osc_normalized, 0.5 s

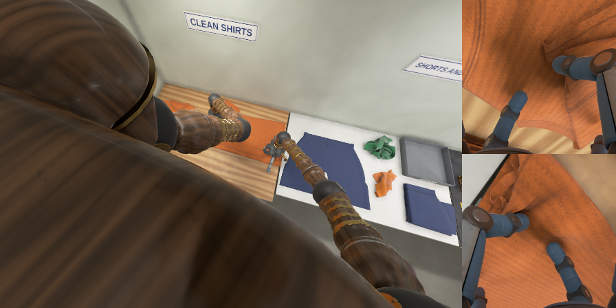R 581 30 825, 0 0 -100, -37 93 0, 41, tips 0 -31 178, 140 0 163, 0 30 178, -143 0 160. L 531 517 845, 0 0 -100, 15 -99 0, 55, tips 0 37 179, 144 0 159, 0 -38 179, -146 0 158. Base. Head 38 70. Camera 81 35 1937, 26 20 -94, 61 -79 0

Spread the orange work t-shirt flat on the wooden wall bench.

[0.000, 0.000, 0.000, 0.000, 0.000, 0.000, 0.59, 0.000, 0.000, 0.000, 0.000, 0.000, 0.000, 0.000, 0.000, 0.000, 0.000, 0.000, 0.000, 0.154, 0.019, -0.014, -0.014, 0.000, -0.033, 0.43, 0.000, 0.000, 0.000, 0.000, 0.000, 0.000, 0.000, 0.000, 0.000, 0.000, 0.000, 0.000, 0.000, 0.000, 0.000, 0.000, 0.000]
